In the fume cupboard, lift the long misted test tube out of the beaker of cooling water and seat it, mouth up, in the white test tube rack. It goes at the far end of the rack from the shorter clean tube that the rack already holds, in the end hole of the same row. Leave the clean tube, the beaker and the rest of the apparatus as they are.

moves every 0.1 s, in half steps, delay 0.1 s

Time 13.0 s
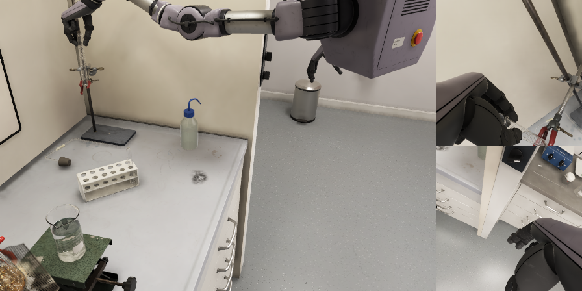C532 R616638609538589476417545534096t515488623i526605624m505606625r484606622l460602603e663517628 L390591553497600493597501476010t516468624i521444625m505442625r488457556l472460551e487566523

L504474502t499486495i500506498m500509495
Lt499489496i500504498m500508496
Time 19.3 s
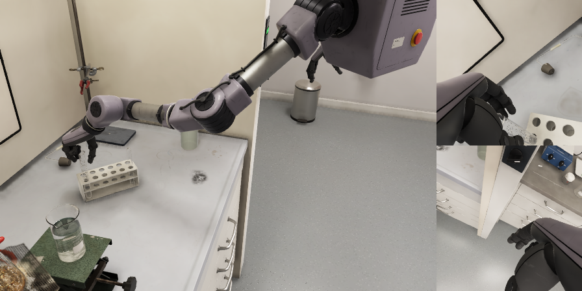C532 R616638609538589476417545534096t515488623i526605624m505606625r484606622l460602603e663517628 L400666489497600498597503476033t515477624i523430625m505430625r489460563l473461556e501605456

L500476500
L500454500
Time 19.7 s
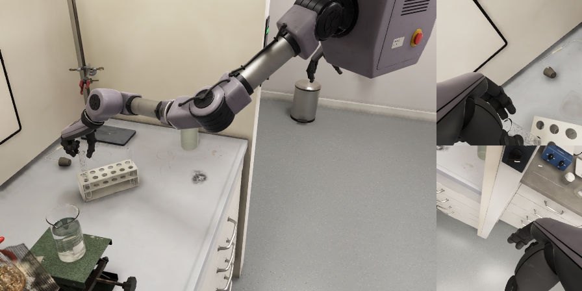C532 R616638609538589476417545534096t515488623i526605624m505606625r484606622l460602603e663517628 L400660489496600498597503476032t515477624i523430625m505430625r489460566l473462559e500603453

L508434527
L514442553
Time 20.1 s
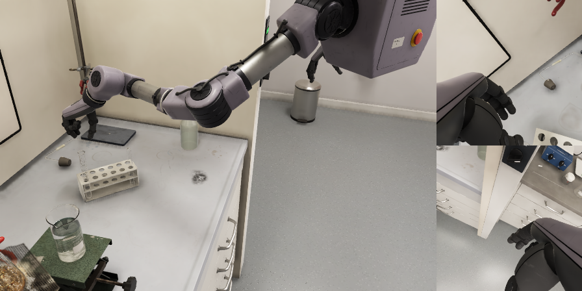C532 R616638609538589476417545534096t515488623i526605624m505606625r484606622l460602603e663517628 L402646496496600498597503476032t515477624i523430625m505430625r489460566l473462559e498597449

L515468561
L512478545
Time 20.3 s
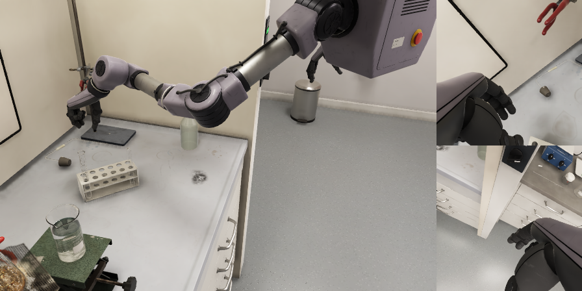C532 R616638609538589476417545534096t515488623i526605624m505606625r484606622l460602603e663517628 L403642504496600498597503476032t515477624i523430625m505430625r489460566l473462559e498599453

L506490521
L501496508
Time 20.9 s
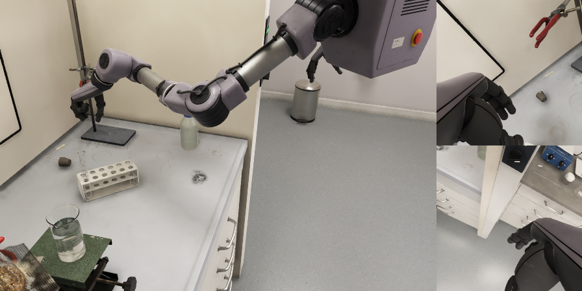C532 R616638609538589476417545534096t515488623i526605624m505606625r484606622l460602603e663517628 L404640508497600498597503476032t515477624i523430625m505430625r489460566l473462559e497602457

hold
hold
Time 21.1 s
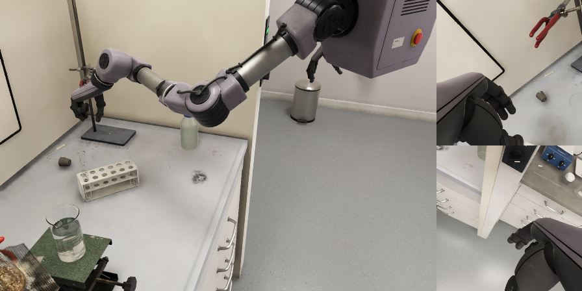C532 R616638609538589476417545534096t515488623i526605624m505606625r484606622l460602603e663517628 L404640508497600498597503476032t515477624i523430625m505430625r489460566l473462559e498602457

hold
hold
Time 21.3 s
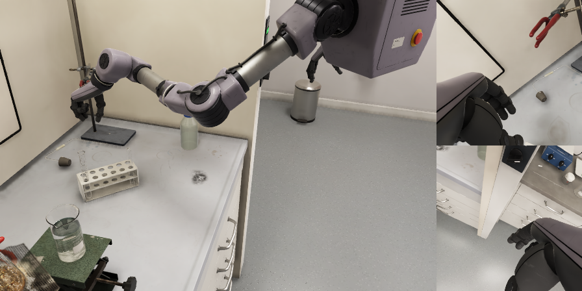C532 R616638609538589476417545534096t515488623i526605624m505606625r484606622l460602603e663517628 L404640508497600498597503476032t515477624i523430625m505430625r489460566l473462559e497602457

hold
hold
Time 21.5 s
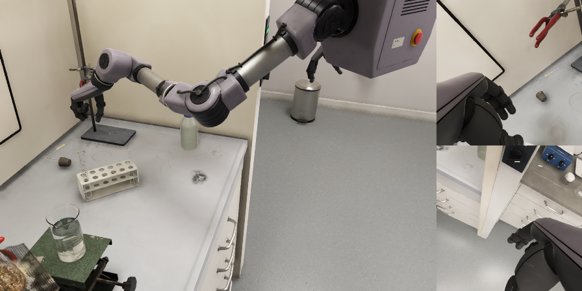C532 R616638609538589476417545534096t515488623i526605624m505606625r484606622l460602603e663517628 L404640508497600498597503476032t515477624i523430625m505430625r489460566l473462559e497602457

done
